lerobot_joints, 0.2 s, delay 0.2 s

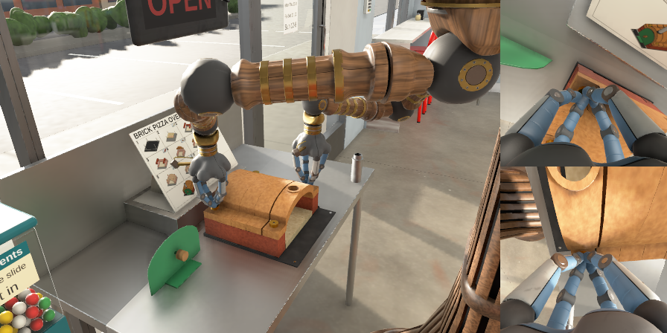R joints 57 47 -99 124 49 -105 112, 501 -138 134, 2 2 -100, 66 -75 0, 4, tips 0 -12 181, 11 -1 181, 5 12 181, -5 2 181. L joints 30 88 -118 86 91 -60 -140, 724 138 129, 1 -4 -100, 96 -28 2, 0, tips 0 10 178, 7 -11 175, -6 -3 175, -14 9 179. Torso joints 455. Base. Camera 37 1026 787, 47 -77 -43, -86 -50 -4
{"right_j1.pos": 57.3, "right_j2.pos": 47.5, "right_j3.pos": -99.0, "right_j4.pos": 123.6, "right_j5.pos": 48.6, "right_j6.pos": -104.6, "right_j7.pos": 112.3, "right_grip.pos": 2, "right_thumb_x.pos": 0.0, "right_thumb_y.pos": -11.5, "right_thumb_z.pos": 181.2, "right_index_x.pos": 10.6, "right_index_y.pos": -1.1, "right_index_z.pos": 181.1, "right_middle_x.pos": 4.6, "right_middle_y.pos": 11.8, "right_middle_z.pos": 180.5, "right_ring_x.pos": -4.8, "right_ring_y.pos": 1.6, "right_ring_z.pos": 180.6, "left_j1.pos": 29.6, "left_j2.pos": 88.4, "left_j3.pos": -117.6, "left_j4.pos": 85.6, "left_j5.pos": 91.5, "left_j6.pos": -60.0, "left_j7.pos": -140.3, "left_grip.pos": 0, "left_thumb_x.pos": 0.0, "left_thumb_y.pos": 10.4, "left_thumb_z.pos": 178.1, "left_index_x.pos": 7.0, "left_index_y.pos": -10.9, "left_index_z.pos": 175.4, "left_middle_x.pos": -6.3, "left_middle_y.pos": -3.2, "left_middle_z.pos": 175.2, "left_ring_x.pos": -14.1, "left_ring_y.pos": 8.5, "left_ring_z.pos": 178.7, "t1.pos": 455.0, "forward.pos": 0.0, "left.pos": 0.0, "turn_left.pos": 0.0}

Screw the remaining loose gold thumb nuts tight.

{"right_j1.pos": 57.4, "right_j2.pos": 47.0, "right_j3.pos": -100.2, "right_j4.pos": 121.6, "right_j5.pos": 48.3, "right_j6.pos": -103.7, "right_j7.pos": 111.6, "right_grip.pos": 0, "right_thumb_x.pos": 0.0, "right_thumb_y.pos": 5.6, "right_thumb_z.pos": 171.2, "right_index_x.pos": -12.9, "right_index_y.pos": -0.3, "right_index_z.pos": 166.9, "right_middle_x.pos": 0.2, "right_middle_y.pos": -9.9, "right_middle_z.pos": 167.4, "right_ring_x.pos": 15.0, "right_ring_y.pos": 0.3, "right_ring_z.pos": 168.5, "left_j1.pos": 28.3, "left_j2.pos": 87.0, "left_j3.pos": -119.0, "left_j4.pos": 84.2, "left_j5.pos": 90.4, "left_j6.pos": -59.7, "left_j7.pos": -148.3, "left_grip.pos": 0, "left_thumb_x.pos": 0.0, "left_thumb_y.pos": 0.2, "left_thumb_z.pos": 172.0, "left_index_x.pos": -6.7, "left_index_y.pos": -0.1, "left_index_z.pos": 168.2, "left_middle_x.pos": 0.4, "left_middle_y.pos": 7.6, "left_middle_z.pos": 168.3, "left_ring_x.pos": 3.9, "left_ring_y.pos": -0.1, "left_ring_z.pos": 167.6, "t1.pos": 450.6, "forward.pos": -0.1, "left.pos": 0.1, "turn_left.pos": 0.0}
